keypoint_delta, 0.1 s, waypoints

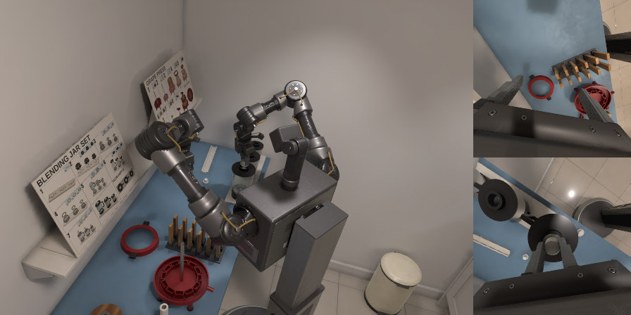R 159 1113 1459, 15 99 8, 50 0 -86, 28. L -126 1023 1221, 0 100 0, 62 -1 -78, 110. Base. Camera 1364, 6 60 80, 99 -10 0

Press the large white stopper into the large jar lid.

R501515500513500477484501526 L500500499500501502500499502 B500500500
